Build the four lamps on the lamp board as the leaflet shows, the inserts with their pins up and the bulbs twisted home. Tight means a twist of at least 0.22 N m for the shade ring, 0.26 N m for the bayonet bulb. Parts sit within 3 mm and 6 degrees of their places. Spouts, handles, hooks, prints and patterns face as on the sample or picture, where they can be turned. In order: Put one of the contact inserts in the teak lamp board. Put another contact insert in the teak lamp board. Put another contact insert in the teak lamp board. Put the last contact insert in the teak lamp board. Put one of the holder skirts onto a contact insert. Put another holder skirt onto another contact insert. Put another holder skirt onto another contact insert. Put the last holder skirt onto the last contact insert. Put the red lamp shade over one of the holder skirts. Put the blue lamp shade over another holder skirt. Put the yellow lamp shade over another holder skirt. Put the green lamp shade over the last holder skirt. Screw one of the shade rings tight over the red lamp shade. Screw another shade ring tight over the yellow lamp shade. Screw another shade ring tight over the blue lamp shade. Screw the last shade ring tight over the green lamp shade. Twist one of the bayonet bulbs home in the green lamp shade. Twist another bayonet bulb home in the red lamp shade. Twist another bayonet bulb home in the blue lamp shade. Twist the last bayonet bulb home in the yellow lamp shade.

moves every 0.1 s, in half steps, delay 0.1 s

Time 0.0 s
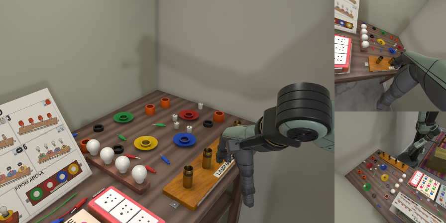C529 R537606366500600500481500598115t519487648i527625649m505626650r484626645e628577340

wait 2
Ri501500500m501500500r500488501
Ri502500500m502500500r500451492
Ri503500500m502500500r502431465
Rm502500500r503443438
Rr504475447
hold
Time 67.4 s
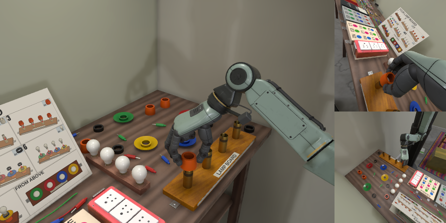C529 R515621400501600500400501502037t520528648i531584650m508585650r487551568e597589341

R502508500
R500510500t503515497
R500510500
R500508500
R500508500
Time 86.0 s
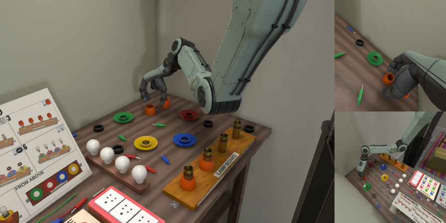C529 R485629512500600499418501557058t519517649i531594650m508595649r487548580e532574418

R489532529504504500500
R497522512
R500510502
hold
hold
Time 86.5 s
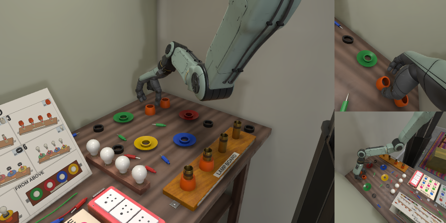C529 R482634518500600500419500559058t519517649i531594650m508595649r487548580e530572421

hold
R502518500
R502536500
R500538500
R500530500
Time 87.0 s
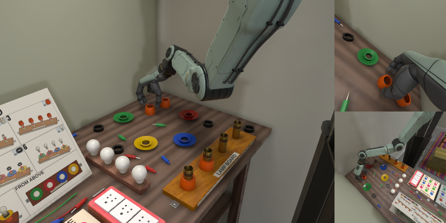C529 R482640518500600500419500559058t519517649i531594650m508595649r487548580e530572422

R500518500
R500506500
hold
hold
hold
R500502500t500502500i500498500m500499500
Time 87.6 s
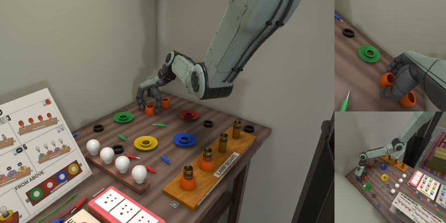C529 R482643518500600500419500559058t519517649i531594650m508595649r487548580e530571422

R500504500t500505500i500495500m500496500
Rt500505500
Rt500505500i500495500m500496500
R500500500t500504500i500495500m500496500
Rt500504500i500495500m500496500
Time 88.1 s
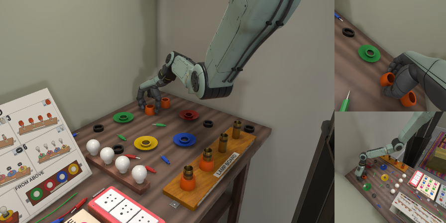C529 R482644518500600500419500559047t520523649i531588650m508590649r487548580e530571422

Rt500504500i500495500m501496500
Rt500504500i500495500m501496500
Rt500499500i499500500m500496501
Rt500501500i499499500m500500501
Rt501508499i499496499m500499499r500500499
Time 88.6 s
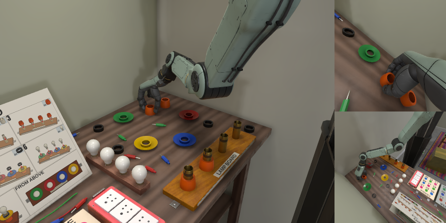C529 R482644519500600500419500559040t519525649i531584650m508584650r487548580e530571422

Rt501514497i500493498m500497498r500500496
R502496498t501517496i499492498m500494497
R514478485t501515497r500500496
R528460469t501515497i499491498m499493498r500500497
R544460448r500500497
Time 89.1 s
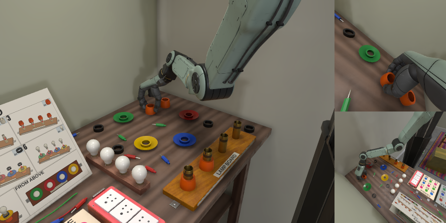C529 R484640516500600501419500559037t519528648i531583650m508585649r487548575e532575418

R557468434r500501497
R565474425
R569476421t502515497r500501497
R569478421
R569478419496500500500r500501497
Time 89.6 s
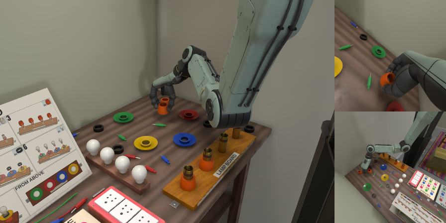C529 R501632497500600501419499559037t519528648i531583650m508585649r487549570e541585396

R569476419
R571476419
R571478419r500502499
R569478419
R569476421
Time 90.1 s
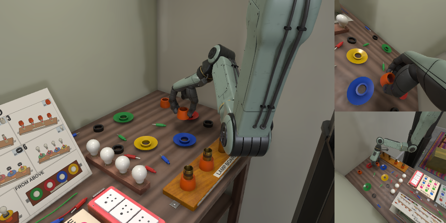C529 R520625475499600501419499559037t519528648i531583650m508584649r487552567e545589376

R571476421
R571476419
R569478419
R567480423
R564486429
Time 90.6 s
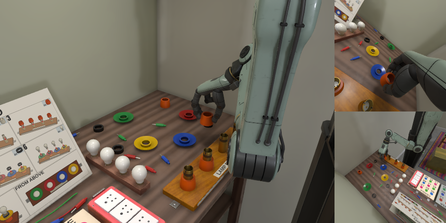C529 R539618453499600501419499559037t519528648i531583650m508584649r487552567e543590360

R548502445
R530518467
R514518483
R505510494
R502502498
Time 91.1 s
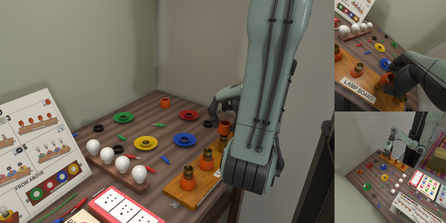C529 R549620442500600500419500559037t519528648i531583650m508584649r487552567e539589356

hold
hold
hold
R500502500
R500506500
R500508498
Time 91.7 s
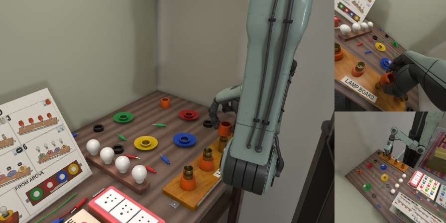C529 R549621442500600500419500559037t519528648i531583650m508584649r487552567e539589356

R500508498
R500510500
R500510500
R500508500
R500508500
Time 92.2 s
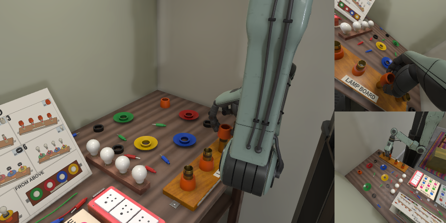C529 R549623442500600500419500559037t519528648i531583650m508584649r487552567e539589355

R500508500
hold
hold
R500518498
R500536498
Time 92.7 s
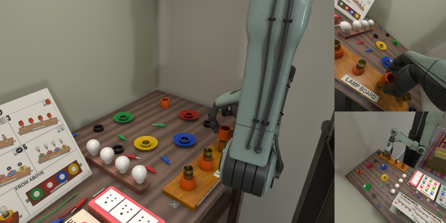C529 R549626442500600500419500559037t519528648i531583650m508585649r487552567e539589354

R500544500
R500548500
R500544498
R500534498
R500522500
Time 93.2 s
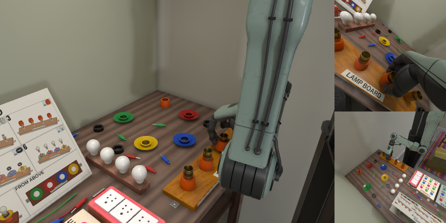C529 R549638442500600499419500559037t519528648i531583650m508585649r487552567e538589352

R500512500
R500504500
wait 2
R500498500t501508499i499495499m500497499
Rt500501500i500500501m500499500
R500498500t500499500i500501500m500501500
hold
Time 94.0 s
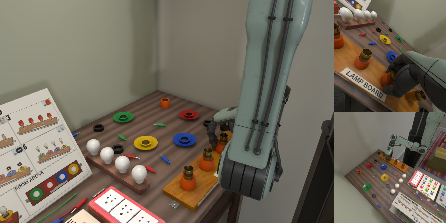C529 R549639442500600500419500559040t519526649i531584650m508586650r487552567e538589352

Rt500499500i500501500m500501500
R500494500i500501500m500501500
R500472500500502500500t500495500i500505500m500505500r500500501
R498446504t500492500i500509500m500508500r500498505
R490428517500504500500i500508500r500499506
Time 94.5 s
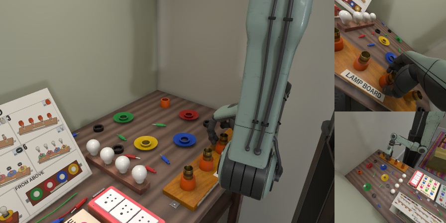C529 R549633442500600500420500560050t519521649i531590650m508591649r487551569e538589353

R482426534500504500500r500499506
R470448557500504500500t501499500r500499506
R459476580500504502500r500498505
R454496588500504502500r500498504
R454506590
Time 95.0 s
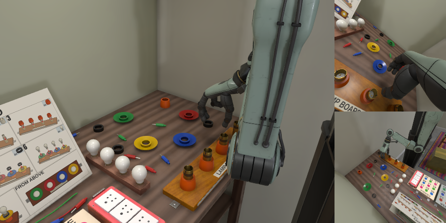C529 R540621459500600499422501563058t520518649i531594650m508594649r487549578e544590366

R454510590502504500500
R454510588502506500500
R452510587
R452512589502504502500
R454512590
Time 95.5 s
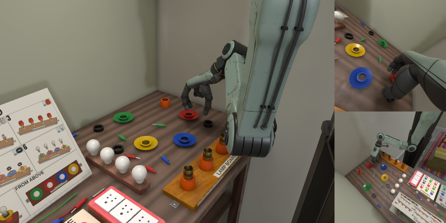C529 R526624484500600499425501566058t520518649i531594650m508594649r487548579e546588386

R454510590502504500500
R454510590504506500500
R454510588
R454512588502504500500
R456512590502506500500
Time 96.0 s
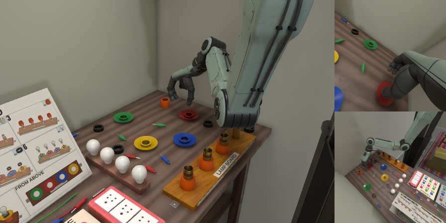C529 R513626509500600499427501568058t520518649i531594650m508594649r487548579e542581407

R454512590
R456512588502504500500
R461514580502504500500
R464518571504504500500
R474524550504504500500
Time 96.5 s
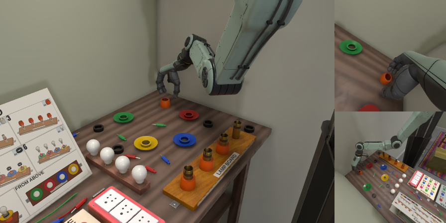C529 R501630532500600499430501571058t520518649i531594650m508594649r487548579e537567429

R487530527
R497524512502502500500
hold
R502502500
hold
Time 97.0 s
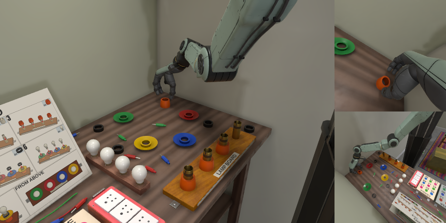C529 R499634536500600500431500572058t520518649i531594650m508594649r487548579e535563433

hold
R500520500
R500536500
R500538500
R500530500
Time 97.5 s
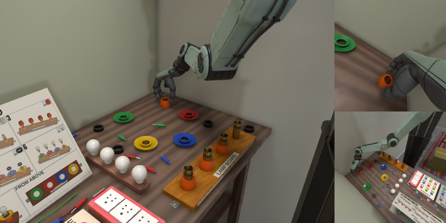C529 R499640536500600500431500572058t520518649i531594650m508594649r487548579e535562435

R500518500
R500506500
hold
hold
hold
R500502500t500504500i500496500m500497500
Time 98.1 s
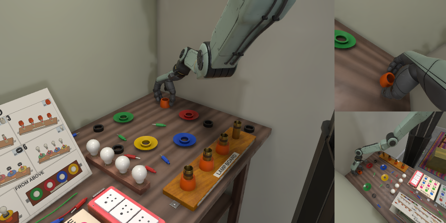C529 R499643536500600500431500572058t520518649i531594650m508594649r487548579e535561436

R500504500t500505500i500495500m500496500
Rt500505500i500494500m500496500
Rt500504500i500494500m500496500
Rt500504500i500494500m500496500
Rt500504500i500494500m500496500
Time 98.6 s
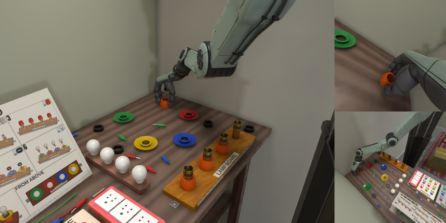C529 R499643536500600500431500572043t520524649i531585650m508588649r487548579e535561436

Rt500504500i500494500m500496501
Rt500499500i500499500m501496501
Rt500499500m501495500
Rm500494500
Rt500508499i499495499m500498499
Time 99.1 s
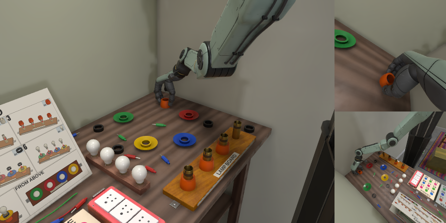C529 R499643536500600500431500572040t520523649i531583650m508582651r487548579e535561436

Rt501514497i499493498m500497498r500500497
R502498498t500510498i499495499m500499498r500500496
R509482489t501510498m500497498
R520466478t501511499i499494499m499495499r500500497
R532464463t501512498i499492498r500500497
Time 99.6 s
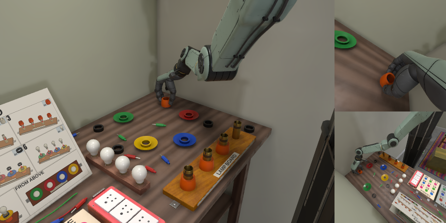C529 R502640534500600500431500572038t519526649i531582650m508583650r487548575e536565431

R544470450t502514497m500494498r500500497
R553476441t502516497i499491498m500493498r500501497
R559478434r500501497
R566476429r500501497
R569476423r500501497
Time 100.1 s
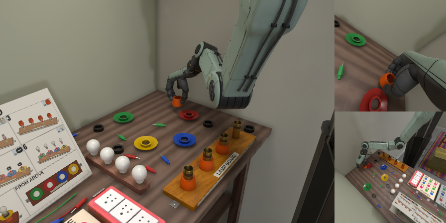C529 R517632517500600501431499572037t519526649i531582650m508583650r487549570e543578412

R571476423
R571476423r500502499
R571476425
R571478423
R571478423
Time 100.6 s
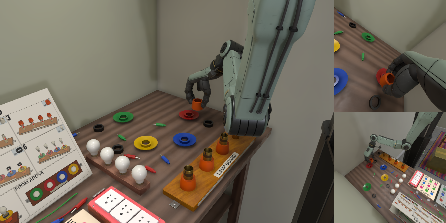C529 R536625496500600501431499572037t519526649i531582650m508583650r487552568e549586393

R569476425
R569476425
R571476423
R571478425
R566482429
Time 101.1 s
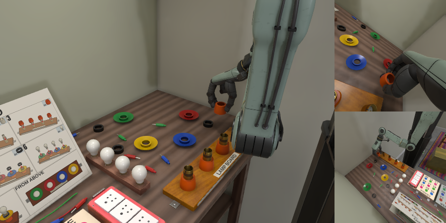C529 R555618475500600501431499572037t519526649i531582650m508583650r487552568e550589380

R561488434
R545504453
R525520473
R511516489
R504506496
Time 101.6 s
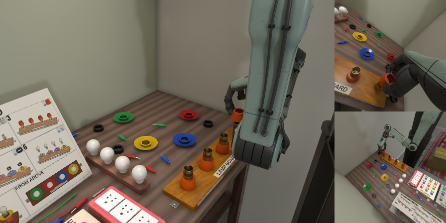C529 R566619463500600500431500572037t519526649i531582650m508583650r487552568e549589374

R502502498
hold
hold
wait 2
R500504502
R500508502
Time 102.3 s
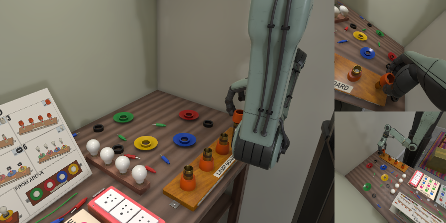C529 R566620463500600500431500572037t519526649i531582650m508583650r487552568e550589374

R500510500
R498510498
R498508500
R500508500
R500510500
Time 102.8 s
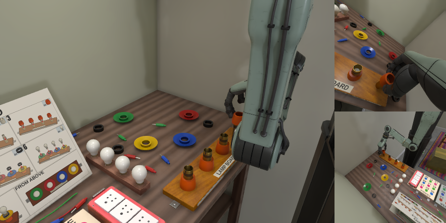C529 R566622463500600500431500572037t519526649i531582650m508583650r487552568e549589374

R500510500
hold
hold
hold
R500518498
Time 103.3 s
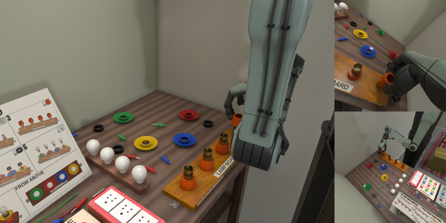C529 R566624463500600500431500572037t519527649i531582650m508583650r487552568e549589373

R500536498
R500544500
R500548500
R500544498
R500534498
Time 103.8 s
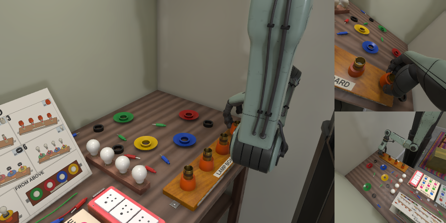C529 R566636463500600500431500572036t519527649i531582650m508583650r487552568e548590371

R500524500
R500514500
hold
hold
R500500500t502512498i499493498m500495498
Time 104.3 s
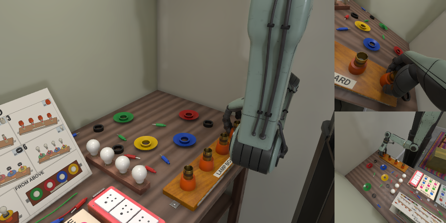C529 R566639463500600500431500572037t519526649i531582650m508583650r487552568e548590371

R500498500t500504499i500497499m500498499
Rt500499500i500501500m500501500
R500498498
Ri500501500m500501500
R500494500t500499500i500501500m500501500
R500468500500502500500t500497500i500503500m500503500
R500438502500506500500t500494500i500508500m500507500r500499503
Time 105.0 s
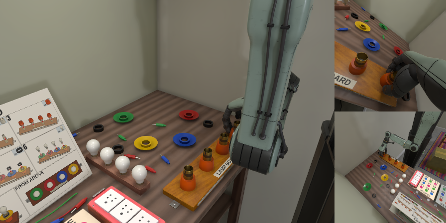C529 R566637463500600500431500572041t519524649i531584650m508585650r487552568e548590371

R493418509500508500500t500492500i500510500m500509500r500498507
R481412522500508500500t500491500i500511500m500510500r500497508
R459444546500510502500t500490500i499510500m500510500r500499506
R440484570500510502500t500489500i499510500m500510500r500499505
R433516579500508502500t501489500i500510500m500511500
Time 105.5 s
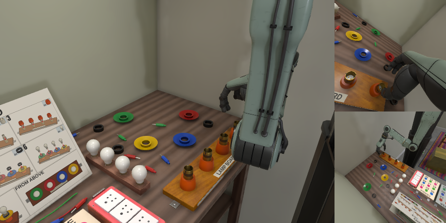C529 R559619471500600500437500578069t519511649i531600650m508600650r487549577e549589377

R431532579502508502500t501489500i500511500m500511500
R431538579502510500500t500489500i500511500m500511500
R431538577502510500500t500493500
R431538577504510500500
R433538577504510500500
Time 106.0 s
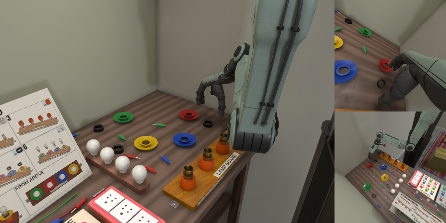C529 R540628493500600499444500583101t519496649i531615650m508615650r487548579e548587389

R438540574504510502500
R444542566504508502500
R459544544504506500500
R477540524502506500500
R491526509
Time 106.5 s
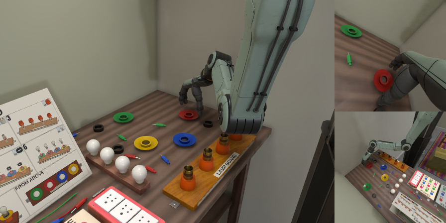C529 R526639509499600500451499587101t519495649i531616650m508616650r487548579e545584399

hold
R500502500
R500502500
hold
hold
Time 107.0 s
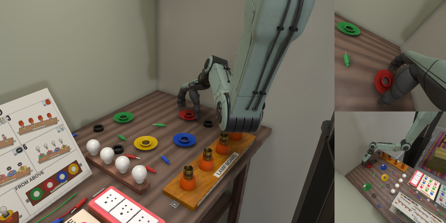C529 R525641510499600501452499588101t519495649i531616650m508616650r487548579e544584400

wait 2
R500504500
R500510500
R500512500
R500510500
R500510500
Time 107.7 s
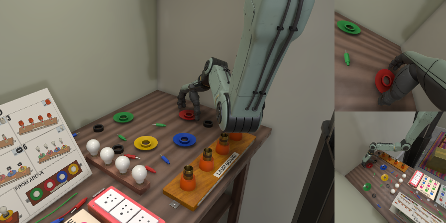C529 R525643510499600501452499588101t519495649i531616650m508616650r487548579e544584400

R500510500
R500510500
R500510500
R500510500
R500510498
